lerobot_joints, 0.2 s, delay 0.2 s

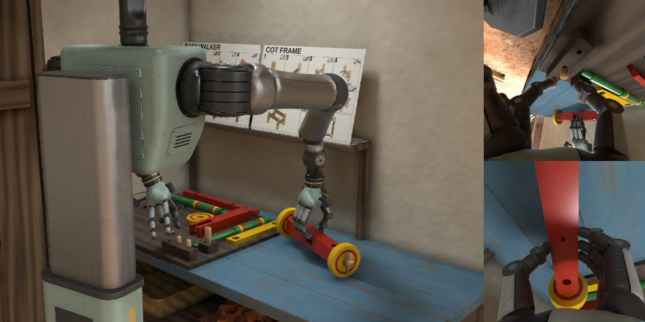R joints 87 19 -125 65 -54 11 -7, 627 -194 89, 3 1 -100, -85 53 -2, 39, tips 0 -30 145, 23 28 146, 0 27 146, -23 27 146. L joints 80 59 -120 124 -33 -17 -22, 387 161 108, 13 -40 -91, 95 31 0, 32, tips 0 26 145, 23 -102 129, 0 -24 147, -23 -99 133. Torso joints 826. Base. Camera -1014 -947 731, 83 51 -23, 53 -85 0
{"right_j1.pos": 87.4, "right_j2.pos": 19.3, "right_j3.pos": -124.8, "right_j4.pos": 64.9, "right_j5.pos": -54.4, "right_j6.pos": 11.2, "right_j7.pos": -7.5, "right_grip.pos": 31, "right_thumb_x.pos": 0.0, "right_thumb_y.pos": -29.6, "right_thumb_z.pos": 144.7, "right_index_x.pos": 23.0, "right_index_y.pos": 27.7, "right_index_z.pos": 146.5, "right_middle_x.pos": 0.0, "right_middle_y.pos": 27.3, "right_middle_z.pos": 146.3, "right_ring_x.pos": -23.0, "right_ring_y.pos": 27.1, "right_ring_z.pos": 146.2, "left_j1.pos": 79.9, "left_j2.pos": 59.2, "left_j3.pos": -120.4, "left_j4.pos": 123.8, "left_j5.pos": -33.0, "left_j6.pos": -17.5, "left_j7.pos": -22.5, "left_grip.pos": 26, "left_thumb_x.pos": 0.0, "left_thumb_y.pos": 25.7, "left_thumb_z.pos": 145.2, "left_index_x.pos": 23.0, "left_index_y.pos": -102.5, "left_index_z.pos": 128.9, "left_middle_x.pos": 0.0, "left_middle_y.pos": -24.3, "left_middle_z.pos": 147.0, "left_ring_x.pos": -23.0, "left_ring_y.pos": -98.8, "left_ring_z.pos": 132.6, "t1.pos": 825.8, "forward.pos": 0.0, "left.pos": 0.0, "turn_left.pos": 0.0}

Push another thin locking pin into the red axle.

{"right_j1.pos": 88.1, "right_j2.pos": 19.5, "right_j3.pos": -125.6, "right_j4.pos": 66.5, "right_j5.pos": -54.1, "right_j6.pos": 11.2, "right_j7.pos": -23.6, "right_grip.pos": 19, "right_thumb_x.pos": 0.0, "right_thumb_y.pos": -4.8, "right_thumb_z.pos": 135.8, "right_index_x.pos": 23.0, "right_index_y.pos": 14.5, "right_index_z.pos": 143.2, "right_middle_x.pos": 0.0, "right_middle_y.pos": 14.1, "right_middle_z.pos": 142.3, "right_ring_x.pos": -23.0, "right_ring_y.pos": 14.2, "right_ring_z.pos": 143.5, "left_j1.pos": 79.9, "left_j2.pos": 59.2, "left_j3.pos": -120.4, "left_j4.pos": 123.8, "left_j5.pos": -33.0, "left_j6.pos": -17.5, "left_j7.pos": -22.5, "left_grip.pos": 26, "left_thumb_x.pos": 0.0, "left_thumb_y.pos": 26.2, "left_thumb_z.pos": 145.2, "left_index_x.pos": 23.0, "left_index_y.pos": -101.8, "left_index_z.pos": 129.4, "left_middle_x.pos": 0.0, "left_middle_y.pos": -24.2, "left_middle_z.pos": 147.0, "left_ring_x.pos": -23.0, "left_ring_y.pos": -103.1, "left_ring_z.pos": 128.5, "t1.pos": 825.7, "forward.pos": -0.1, "left.pos": -0.2, "turn_left.pos": 0.0}
